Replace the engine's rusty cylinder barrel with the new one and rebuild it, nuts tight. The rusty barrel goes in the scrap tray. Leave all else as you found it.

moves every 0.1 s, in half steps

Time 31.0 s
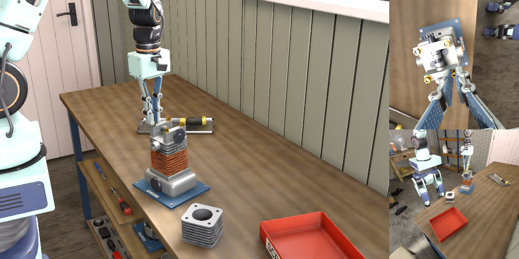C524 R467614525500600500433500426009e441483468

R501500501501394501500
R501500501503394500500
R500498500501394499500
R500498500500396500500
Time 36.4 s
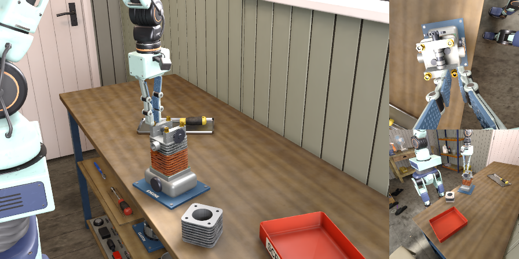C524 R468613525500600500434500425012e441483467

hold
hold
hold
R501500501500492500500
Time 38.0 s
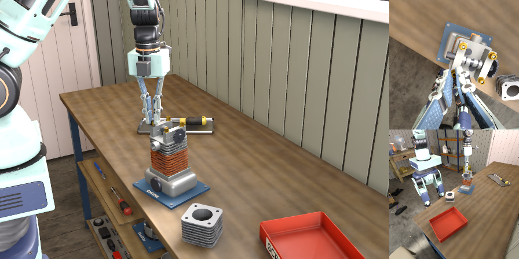C524 R467613525500600500599500483009e457489457

R501498499501394501500
R501498499500396500500
R501498499500396500500e535526478
R501498499500394500500
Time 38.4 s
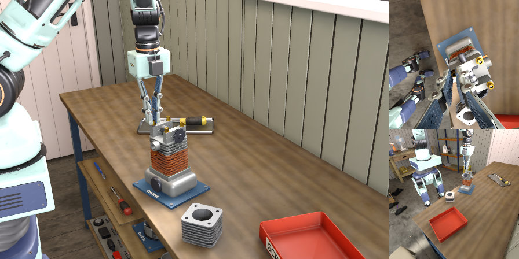C524 R467613525500600499581500559009e465494453

R503498500500396500500
R503498500503394500500
R503498500503394500500e535534475
R503498500500394500500
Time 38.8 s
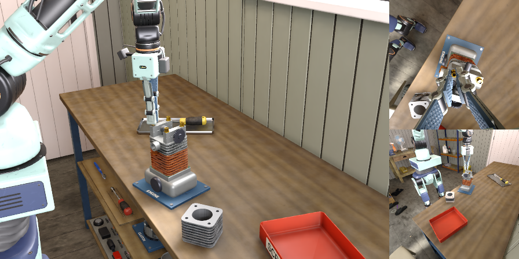C524 R467613525500600500515500599009e472501448

R503498500500394500500
R503498500501394499500e529536481
R503498500501396499500
R503496500503402500500
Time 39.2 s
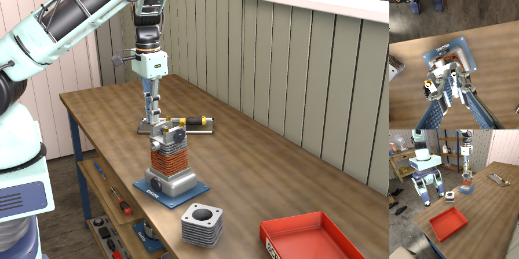C524 R467613525500600500440500580009e479509445

R503494500503438500500
R501492501500478500500
hold
hold
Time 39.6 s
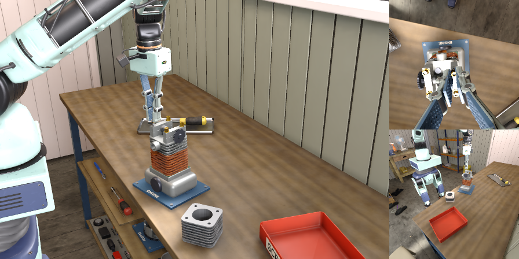C524 R468612525500600500420500560009e480511444

R497502497500500500500
hold
R500500500
R500494500
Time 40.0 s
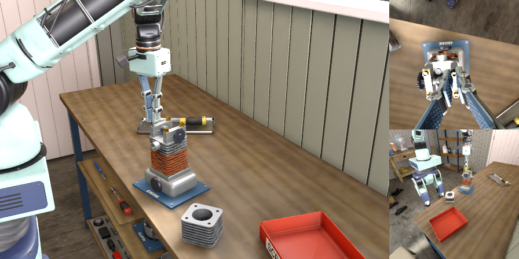C524 R468612525500600500420500560009e480511444

R500490500500502500500
R504484499500510500500
R511478494500520500500e494490489
R520480488500538500500e493486485
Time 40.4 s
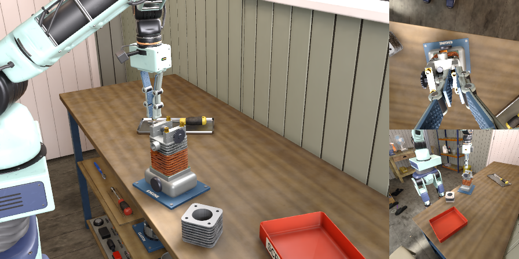C524 R469609525500600500425500566009e479509442

R528486485500556500500
R537494482499572501500
R542498480499580501500
R545500477500584500500
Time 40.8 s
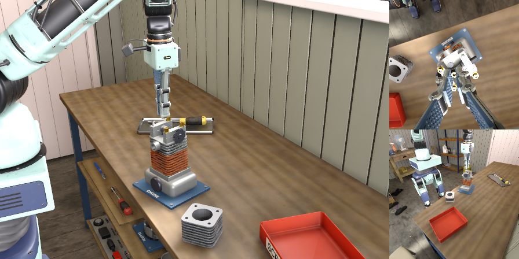C524 R476607521500600500467500594009e476504439

R543500475499586499500e483480489
R544500478499584499500
R545502477499584499500
R544500478500586500500
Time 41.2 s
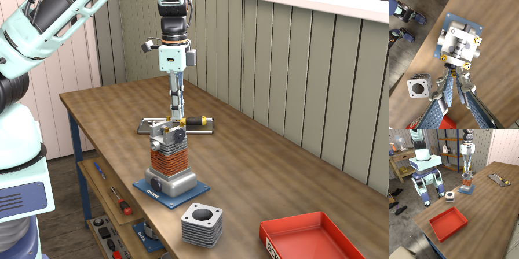C524 R486607516500600500530500595009e472500438

R544500478500586500500
R545502477500586500500e489488500
R544508478500584500500e493492502
R544520478500584500500e499498507
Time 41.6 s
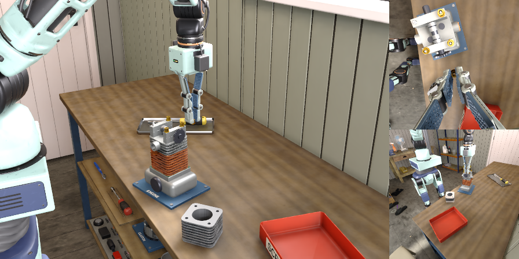C524 R496608511500600500582500558009e469497438

R542536480499584499500
R544558478500582500500
R542576477500582500500
R542588477500582500500
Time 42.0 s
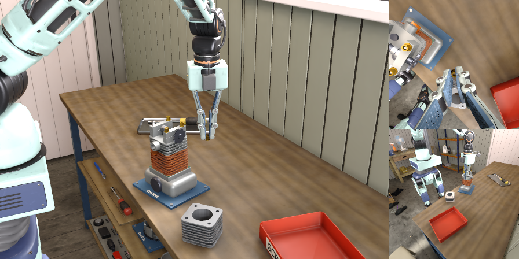C524 R505620506499600500600501498009e472500442

R542590480499582499500e530540526
R541592478499582499500
R541594478500580500500
R538592481501572499500
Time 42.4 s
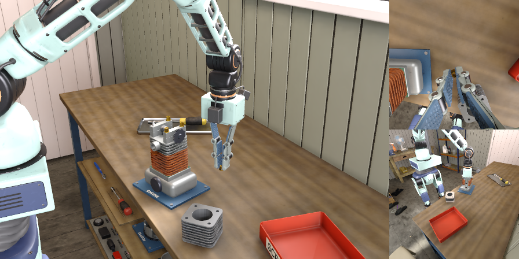C524 R514640501499600500581501441009e479510448

R532590484500562497500
R522582488500544497500
R514574491499528499500
R507558496500514500500
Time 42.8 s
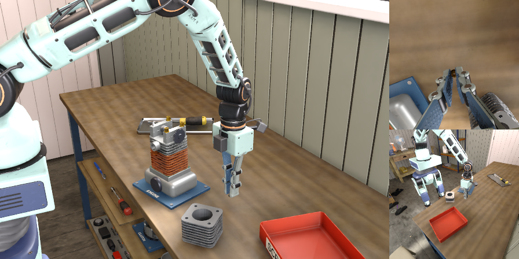C524 R519658498499600499555500417009e484522454

R503540500
R500522500
R500510500500500497511
R500504500
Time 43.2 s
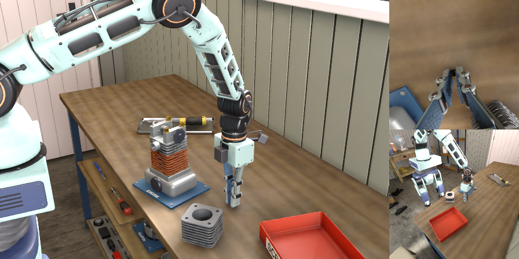C524 R520664498500600500553500415009e486526456

R499502501500500500500
hold
hold
hold
